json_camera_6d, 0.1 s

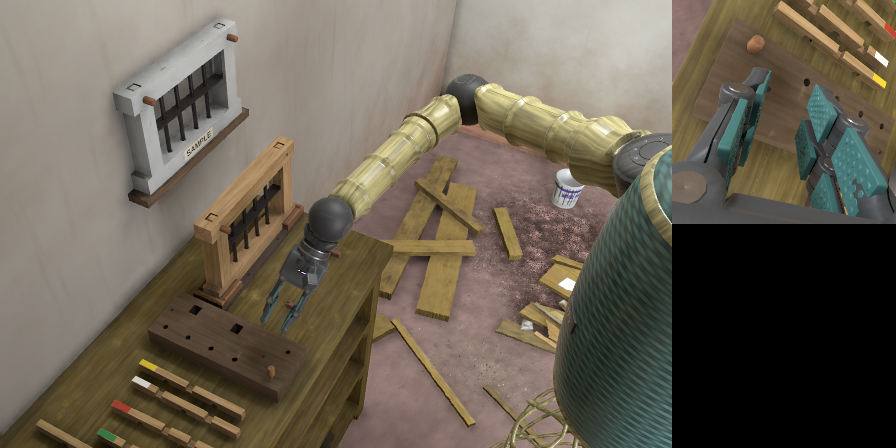R -116 185 1336, -46 84 28, -88 -47 -3, 33. Base. Camera 1214, 4 -72 -69
{"arm": {"position": [-0.116, 0.185, 1.336], "rotation": [-0.104, 0.257, -0.961, -0.882, -0.471, -0.030], "gripper": 0.033}, "base": [0.000, 0.000, 0.000]}

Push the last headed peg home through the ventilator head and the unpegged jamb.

{"arm": {"position": [-0.116, 0.202, 1.333], "rotation": [-0.199, 0.123, -0.972, -0.867, -0.484, 0.117], "gripper": 0.033}, "base": [0.000, 0.000, 0.000]}
